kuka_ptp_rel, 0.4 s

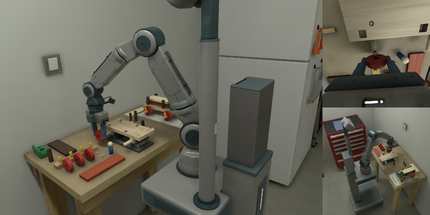R joints -24 21 -7 110 3 49 -75, 498 144 65, 0 0 -100, -100 0 0, 56. Torso joints 456. Base. Camera -415 743 575, 62 -71 -35, -76 -64 -5

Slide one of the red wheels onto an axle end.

PTP_REL {A1 0.20, A2 0.44, A3 0.02, A4 -0.04, A5 0.09, A6 -0.38, A7 -0.23}
GRIP(45.9)
